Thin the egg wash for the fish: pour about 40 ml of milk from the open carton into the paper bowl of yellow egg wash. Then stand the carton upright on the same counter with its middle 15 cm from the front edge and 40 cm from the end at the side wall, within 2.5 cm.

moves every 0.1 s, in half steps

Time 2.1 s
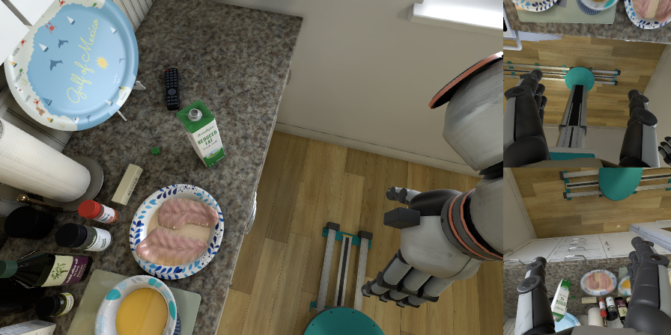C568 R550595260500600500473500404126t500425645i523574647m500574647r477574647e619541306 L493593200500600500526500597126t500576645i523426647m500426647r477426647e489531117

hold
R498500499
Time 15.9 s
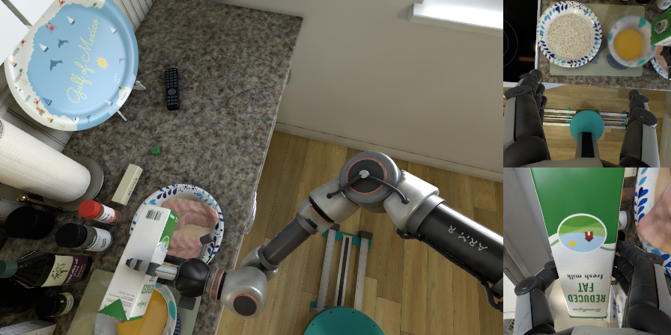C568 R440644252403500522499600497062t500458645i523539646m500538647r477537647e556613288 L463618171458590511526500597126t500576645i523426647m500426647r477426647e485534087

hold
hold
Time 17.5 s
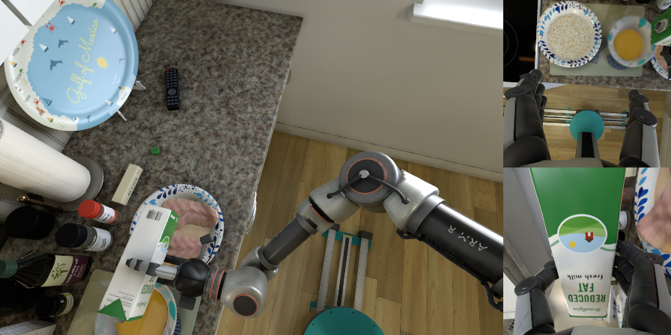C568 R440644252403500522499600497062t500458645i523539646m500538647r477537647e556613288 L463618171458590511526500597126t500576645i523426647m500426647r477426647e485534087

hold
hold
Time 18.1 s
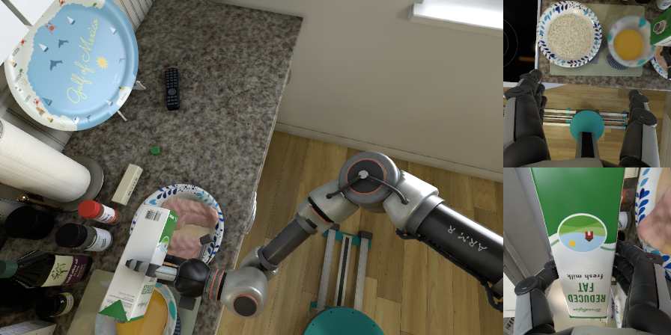C568 R440644252403499522499600500062t500458645i523539646m500538647r477537647e556613288 L463618171458590511526500597126t500576645i523426647m500426647r477426647e485534087

R502498501507500498500
R500498500507500498500
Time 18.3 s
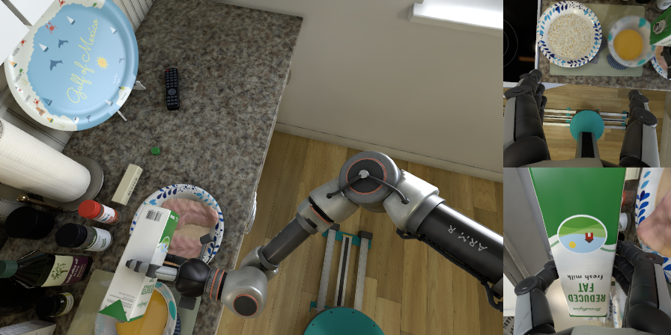C568 R440644252403500522500600502062t500458645i523539646m500538647r477537647e556613288 L463618171458590511526500597126t500576645i523426647m500426647r477426647e485534087

R500498500507500498500
R501498498506500500500
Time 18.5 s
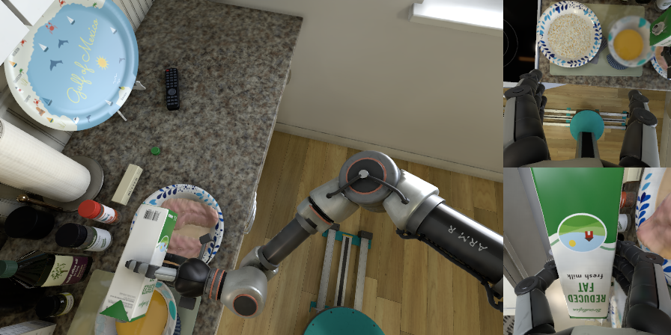C568 R440644252403500522501600505062t500458645i523539646m500538647r477537647e556613288 L463618171458590511526500597126t500576645i523426647m500426647r477426647e485534087

R501498498504500499500
R502498501505500497500
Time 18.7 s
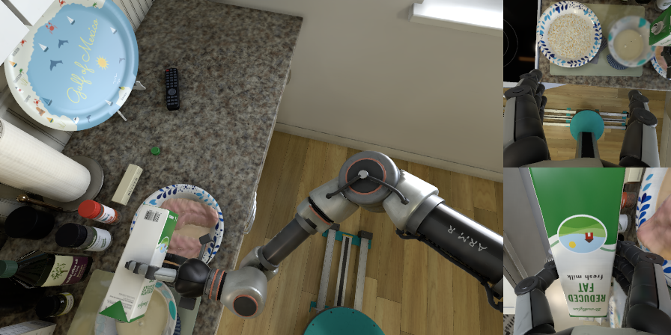C568 R440644252403500522501600506062t500458645i523539646m500538647r477537647e556612288 L463618171458590511526500597126t500576645i523426647m500426647r477426647e485534087

R502498501504500499500
hold
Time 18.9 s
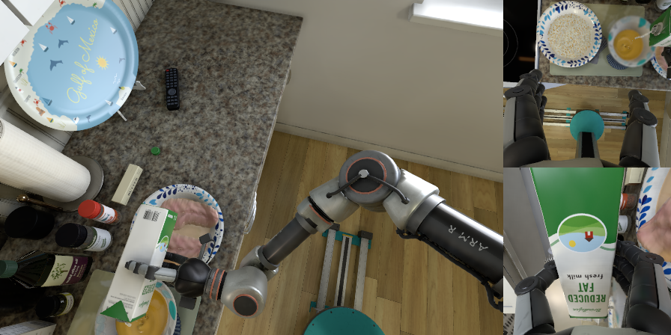C568 R440644252403499522501600508062t500458645i523539646m500538647r477537647e556612288 L463618171458590511526500597126t500576645i523426647m500426647r477426647e485534087

hold
hold
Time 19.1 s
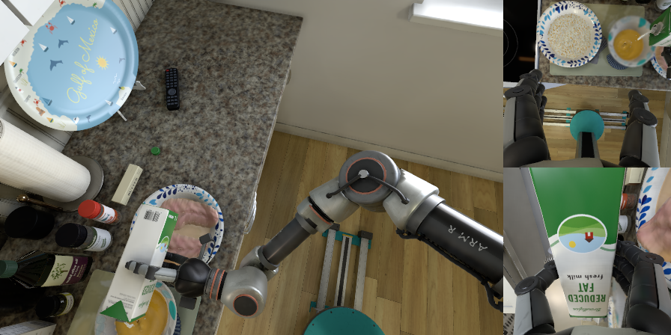C568 R440644252403499522501600508062t500458645i523539646m500538647r477537647e556612288 L463618171458590511526500597126t500576645i523426647m500426647r477426647e485534087

hold
hold
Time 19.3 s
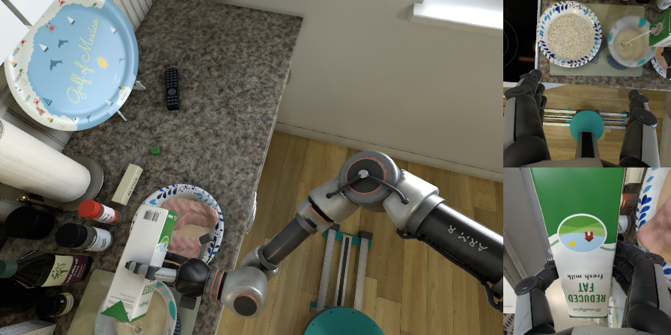C568 R440644252403499522501600508062t500458645i523539646m500538647r477537647e556612288 L463618171458590511526500597126t500576645i523426647m500426647r477426647e485534087

hold
hold
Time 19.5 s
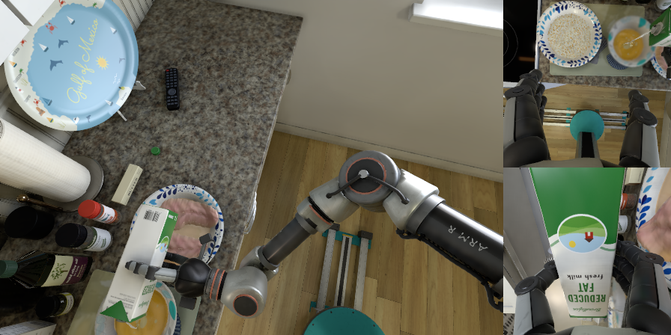C568 R440644252403499522501600508062t500458645i523539646m500538647r477537647e556612288 L463618171458590511526500597126t500576645i523426647m500426647r477426647e485534087

hold
hold
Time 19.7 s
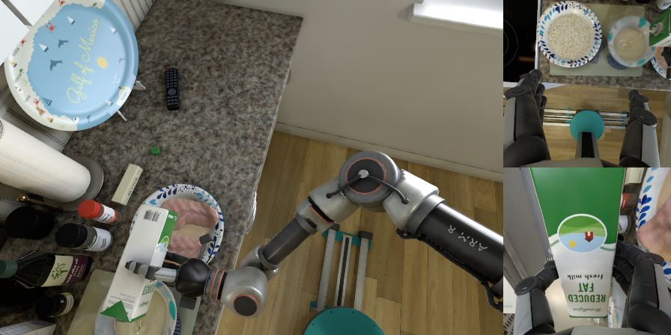C568 R440644252403499522501600508062t500458645i523539646m500538647r477537647e556612288 L463618171458590511526500597126t500576645i523426647m500426647r477426647e485534087

hold
hold
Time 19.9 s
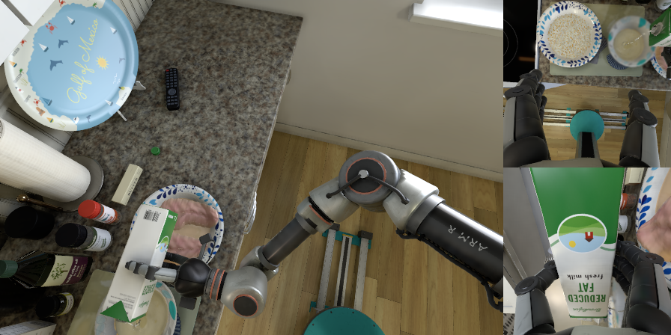C568 R440644252403499522501600508062t500458645i523539646m500538647r477537647e556612288 L463618171458590511526500597126t500576645i523426647m500426647r477426647e485534087

hold
hold
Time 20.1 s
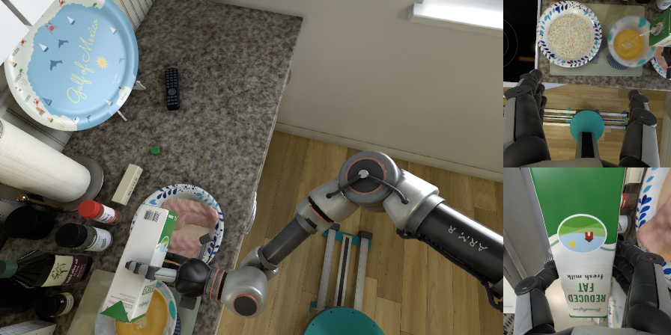C568 R440644252403499522501600508062t500458645i523539646m500538647r477537647e556612288 L463618171458590511526500597126t500576645i523426647m500426647r477426647e485534087

hold
hold
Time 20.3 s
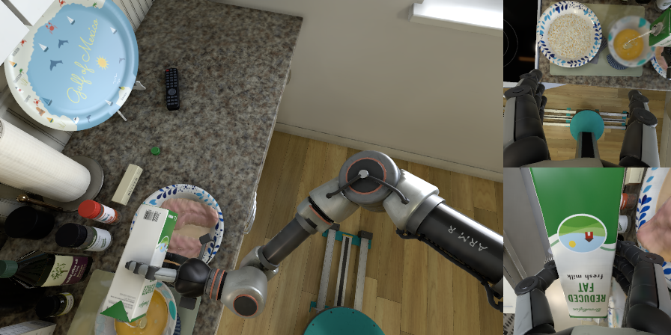C568 R440644252403499522501600508062t500458645i523539646m500538647r477537647e556612288 L463618171458590511526500597126t500576645i523426647m500426647r477426647e485534087

hold
hold
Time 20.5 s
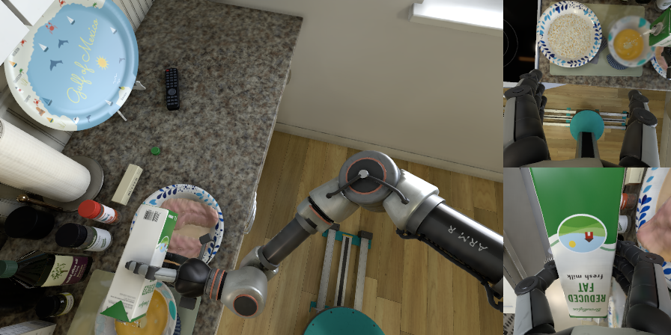C568 R440644252403499522501600508062t500458645i523539646m500538647r477537647e556612288 L463618171458590511526500597126t500576645i523426647m500426647r477426647e485534087

hold
hold
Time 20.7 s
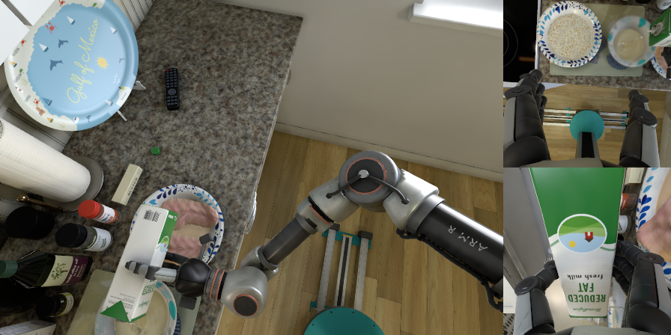C568 R440644252403499522501600508062t500458645i523539646m500538647r477537647e556612288 L463618171458590511526500597126t500576645i523426647m500426647r477426647e485534087

hold
hold
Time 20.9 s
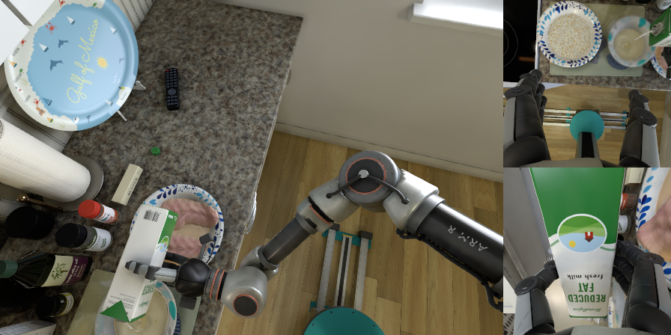C568 R440644252403499522501600508062t500458645i523539646m500538647r477537647e556612288 L463618171458590511526500597126t500576645i523426647m500426647r477426647e485534087

hold
hold
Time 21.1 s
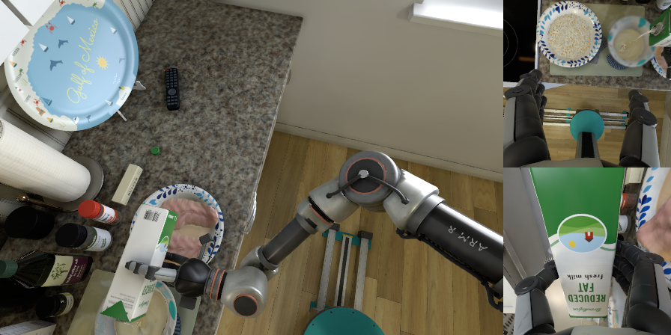C568 R440644252403499522501600508062t500458645i523539646m500538647r477537647e556612288 L463618171458590511526500597126t500576645i523426647m500426647r477426647e485534087

hold
hold
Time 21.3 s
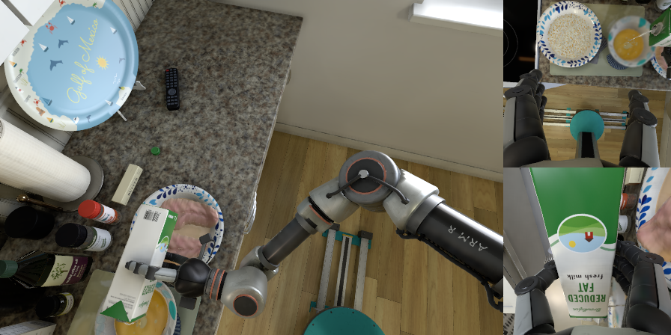C568 R440644252403499522501600508062t500458645i523539646m500538647r477537647e556612288 L463618171458590511526500597126t500576645i523426647m500426647r477426647e485534087

hold
hold
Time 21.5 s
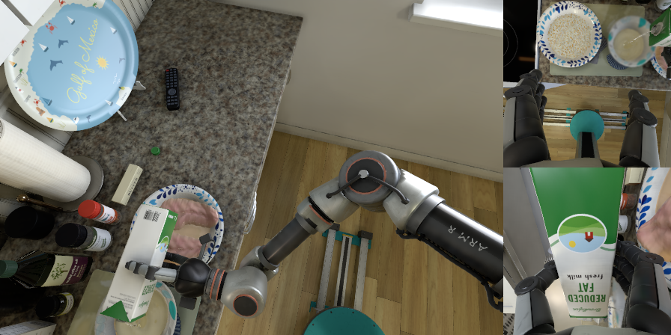C568 R440644252403499522501600508062t500458645i523539646m500538647r477537647e556612288 L463618171458590511526500597126t500576645i523426647m500426647r477426647e485534087

hold
hold
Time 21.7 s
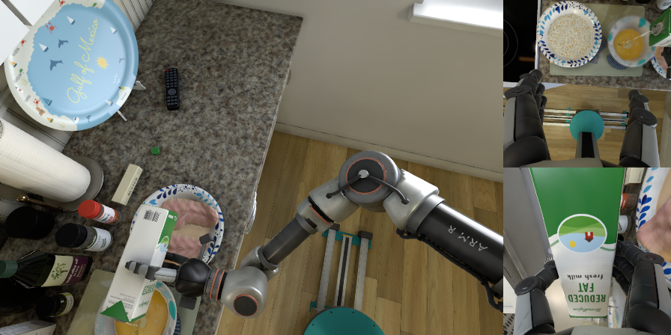C568 R440644252403499522501600508062t500458645i523539646m500538647r477537647e556612288 L463618171458590511526500597126t500576645i523426647m500426647r477426647e485534087

hold
hold
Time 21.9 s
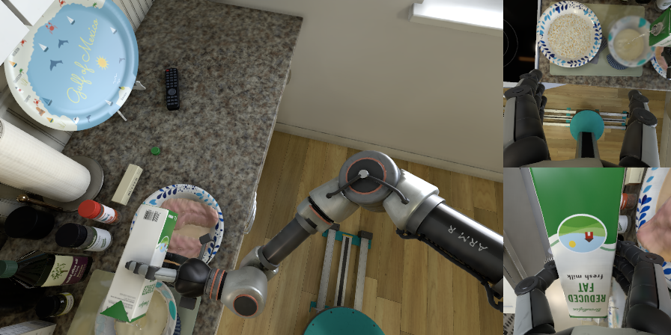C568 R440644252403499522501600508062t500458645i523539646m500538647r477537647e556612288 L463618171458590511526500597126t500576645i523426647m500426647r477426647e485534087

hold
hold
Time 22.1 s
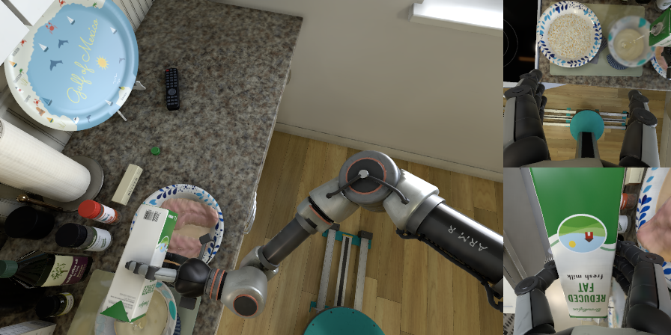C568 R440644252403499522501600508062t500458645i523539646m500538647r477537647e556612288 L463618171458590511526500597126t500576645i523426647m500426647r477426647e485534087

hold
hold
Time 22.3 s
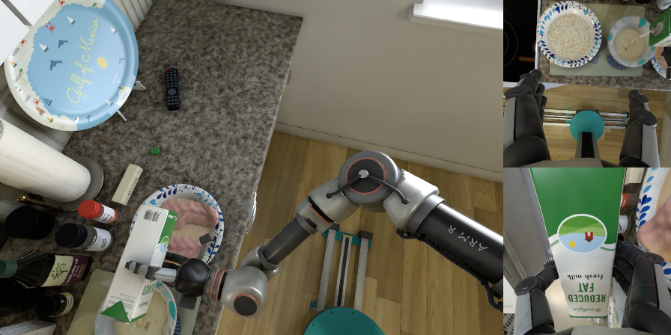C568 R440644252403499522501600508062t500458645i523539646m500538647r477537647e556612288 L463618171458590511526500597126t500576645i523426647m500426647r477426647e485534087

hold
hold
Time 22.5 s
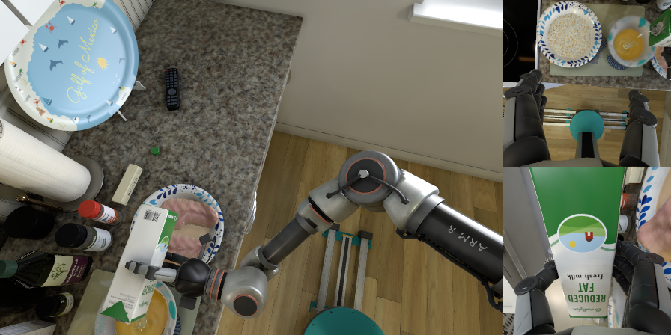C568 R440644252403499522501600508062t500458645i523539646m500538647r477537647e556612288 L463618171458590511526500597126t500576645i523426647m500426647r477426647e485534087

hold
hold
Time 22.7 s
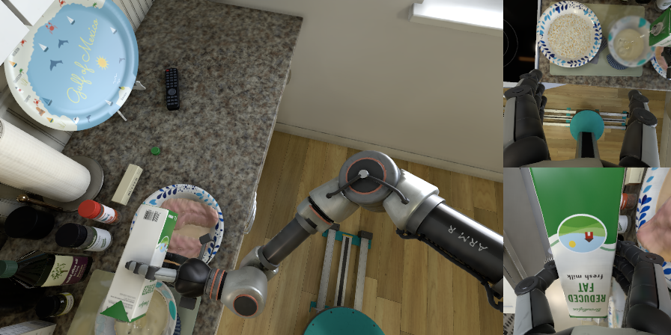C568 R440644252403499522501600508062t500458645i523539646m500538647r477537647e556612288 L463618171458590511526500597126t500576645i523426647m500426647r477426647e485534087

hold
hold
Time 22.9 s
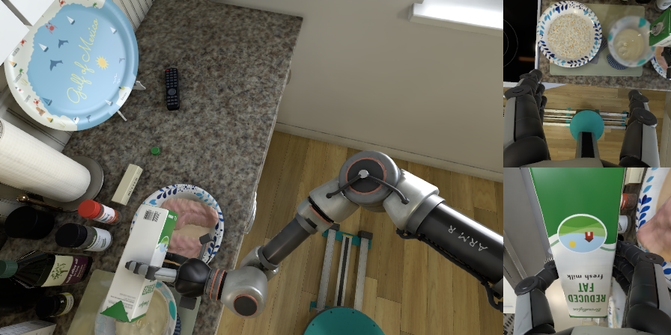C568 R440644252403499522501600508062t500458645i523539646m500538647r477537647e556612288 L463618171458590511526500597126t500576645i523426647m500426647r477426647e485534087

hold
hold
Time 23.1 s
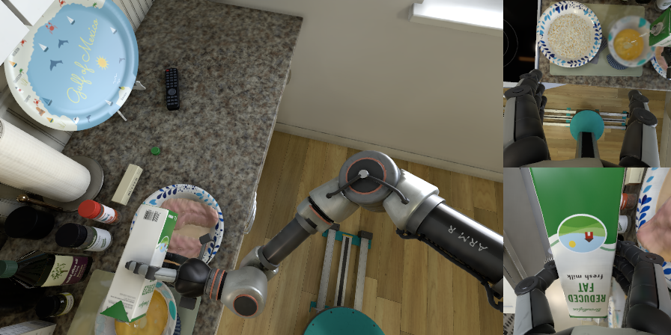C568 R440644252403499522501600508062t500458645i523539646m500538647r477537647e556612288 L463618171458590511526500597126t500576645i523426647m500426647r477426647e485534087

hold
hold
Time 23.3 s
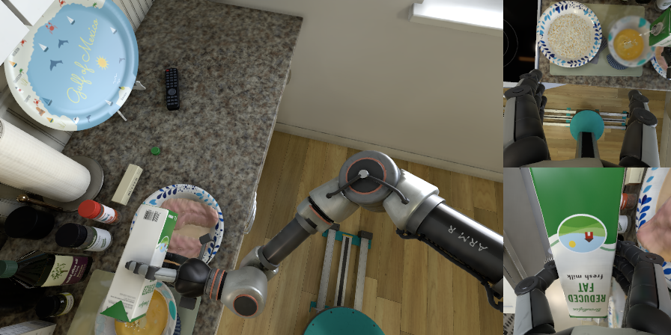C568 R440644252403499522501600508062t500458645i523539646m500538647r477537647e556612288 L463618171458590511526500597126t500576645i523426647m500426647r477426647e485534087

hold
hold
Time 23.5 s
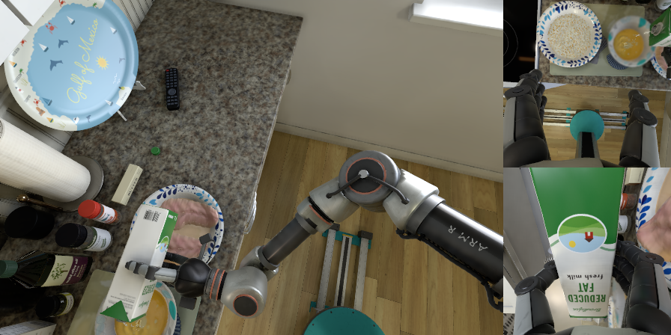C568 R440644252403499522501600508062t500458645i523539646m500538647r477537647e556612288 L463618171458590511526500597126t500576645i523426647m500426647r477426647e485534087

hold
hold
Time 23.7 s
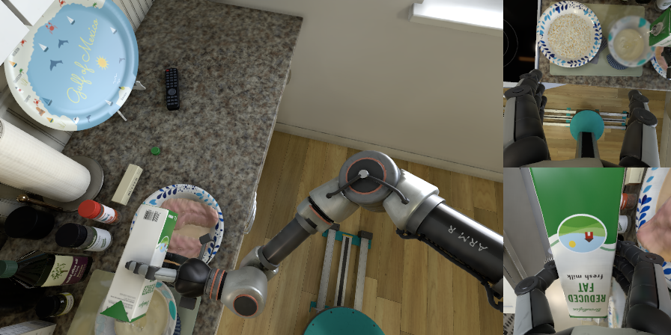C568 R440644252403499522501600508062t500458645i523539646m500538647r477537647e556612288 L463618171458590511526500597126t500576645i523426647m500426647r477426647e485534087

hold
hold
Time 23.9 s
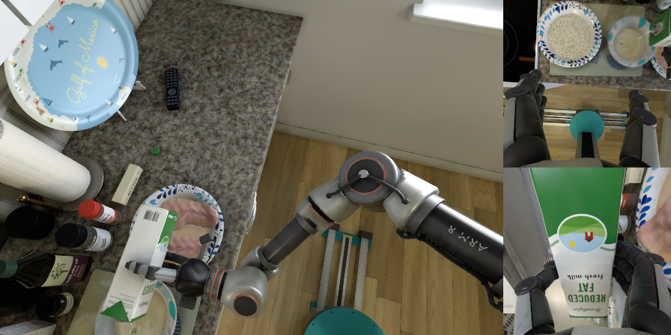C568 R440644252403499522501600508062t500458645i523539646m500538647r477537647e556612288 L463618171458590511526500597126t500576645i523426647m500426647r477426647e485534087

hold
hold
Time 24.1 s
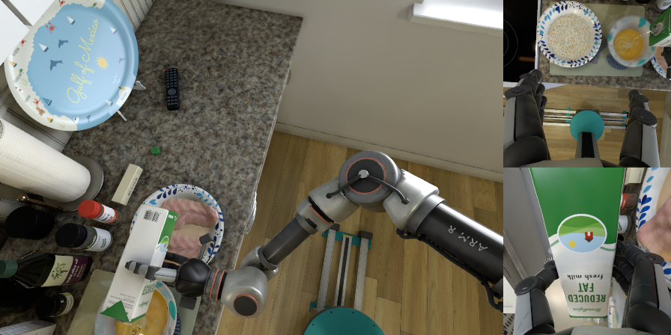C568 R440644252403499522501600508062t500458645i523539646m500538647r477537647e556612288 L463618171458590511526500597126t500576645i523426647m500426647r477426647e485534087

hold
hold
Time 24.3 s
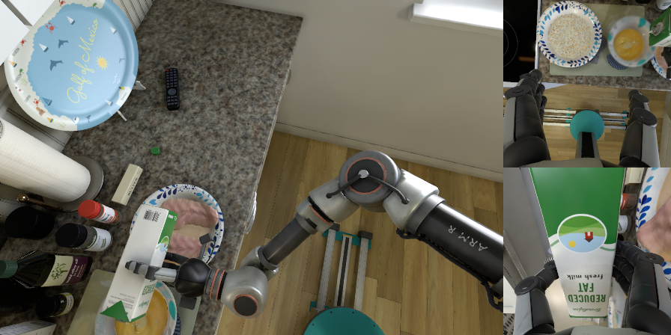C568 R440644252403499522501600508062t500458645i523539646m500538647r477537647e556612288 L463618171458590511526500597126t500576645i523426647m500426647r477426647e485534087

hold
hold
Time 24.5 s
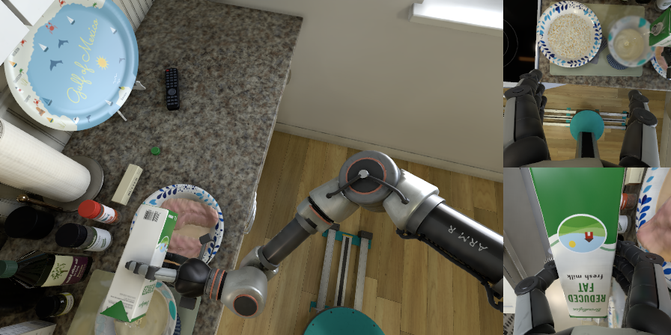C568 R440644252403499522501600508062t500458645i523539646m500538647r477537647e556612288 L463618171458590511526500597126t500576645i523426647m500426647r477426647e485534087

hold
hold
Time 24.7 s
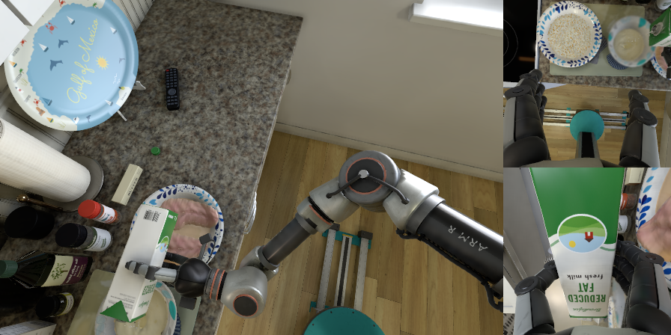C568 R440644252403499522501600508062t500458645i523539646m500538647r477537647e556612288 L463618171458590511526500597126t500576645i523426647m500426647r477426647e485534087

hold
hold
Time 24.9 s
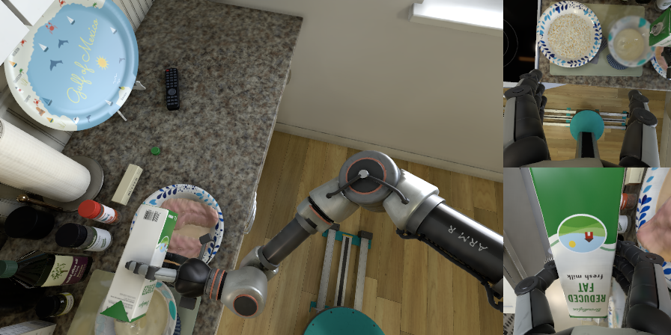C568 R440644252403499522501600508062t500458645i523539646m500538647r477537647e556612288 L463618171458590511526500597126t500576645i523426647m500426647r477426647e485534087

hold
hold
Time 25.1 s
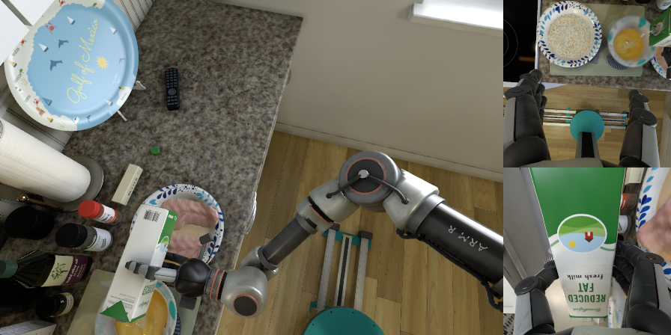C568 R440644252403499522501600508062t500458645i523539646m500538647r477537647e556612288 L463618171458590511526500597126t500576645i523426647m500426647r477426647e485534087

hold
hold
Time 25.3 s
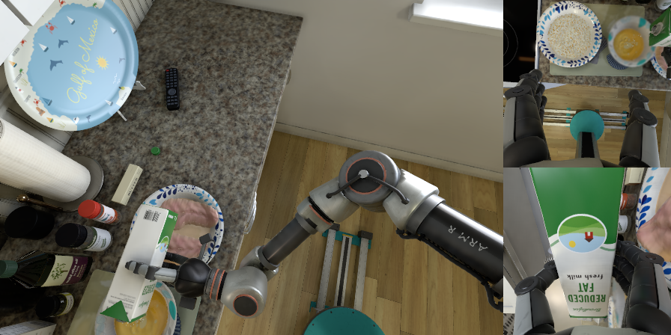C568 R440644252403499522501600508062t500458645i523539646m500538647r477537647e556612288 L463618171458590511526500597126t500576645i523426647m500426647r477426647e485534087

hold
hold
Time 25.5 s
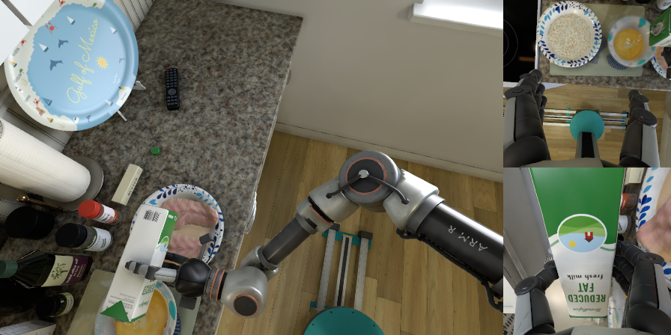C568 R440644252403499522501600508062t500458645i523539646m500538647r477537647e556612288 L463618171458590511526500597126t500576645i523426647m500426647r477426647e485534087

hold
hold
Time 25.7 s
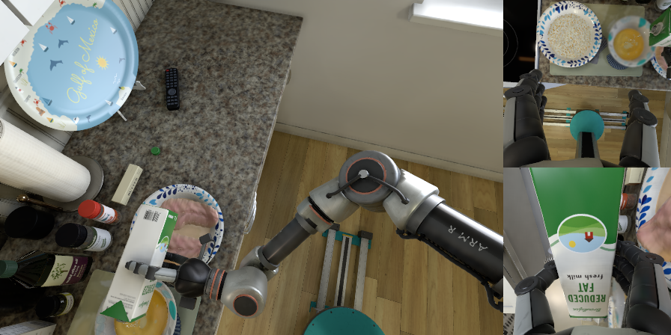C568 R440644252403499522501600508062t500458645i523539646m500538647r477537647e556612288 L463618171458590511526500597126t500576645i523426647m500426647r477426647e485534087

hold
hold
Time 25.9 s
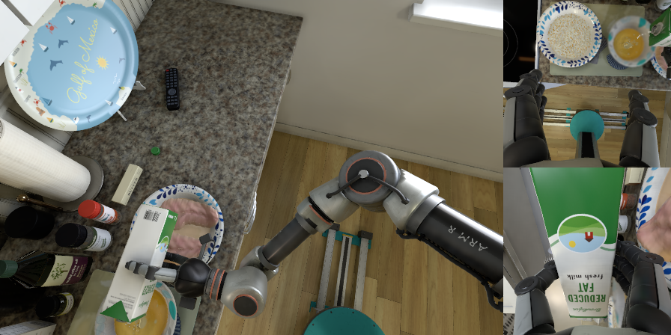C568 R440644252403499522501600508062t500458645i523539646m500538647r477537647e556612288 L463618171458590511526500597126t500576645i523426647m500426647r477426647e485534087

hold
hold
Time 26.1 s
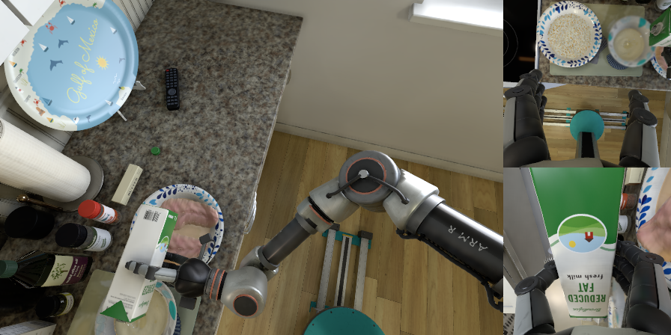C568 R440644252403499522501600508062t500458645i523539646m500538647r477537647e556612288 L463618171458590511526500597126t500576645i523426647m500426647r477426647e485534087

hold
hold
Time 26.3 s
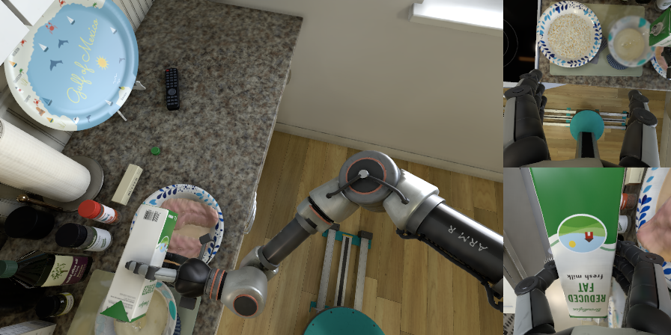C568 R440644252403499522501600508062t500458645i523539646m500538647r477537647e556612288 L463618171458590511526500597126t500576645i523426647m500426647r477426647e485534087

hold
hold
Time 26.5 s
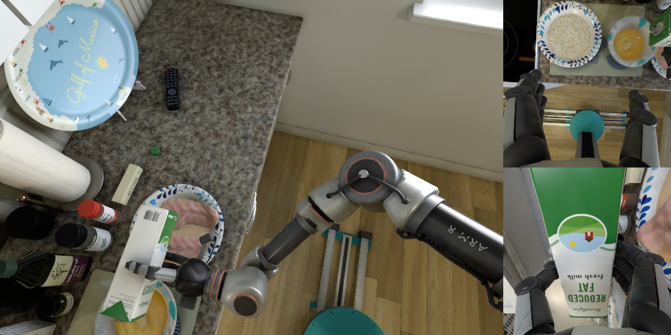C568 R440644252403499522501600508062t500458645i523539646m500538647r477537647e556612288 L463618171458590511526500597126t500576645i523426647m500426647r477426647e485534087

hold
hold
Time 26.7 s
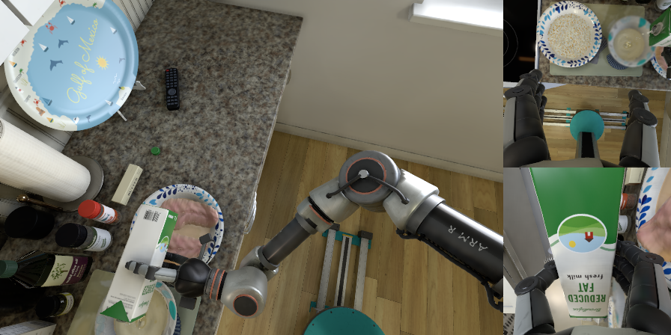C568 R440644252403499522501600508062t500458645i523539646m500538647r477537647e556612288 L463618171458590511526500597126t500576645i523426647m500426647r477426647e485534087

hold
R500498500496500501500
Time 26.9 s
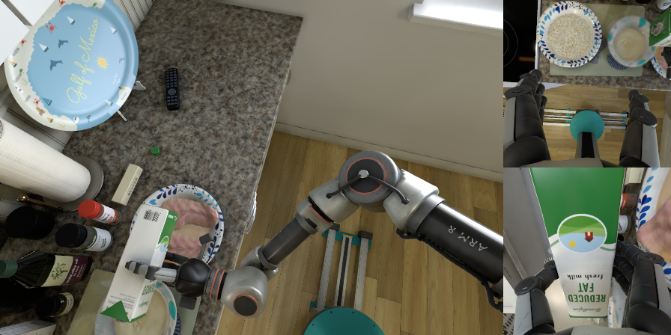C568 R440644252403499522501600507062t500458645i523539646m500538647r477537647e556612288 L463618171458590511526500597126t500576645i523426647m500426647r477426647e485534087

R500498500491500501500e499496502
R501496498484500503500
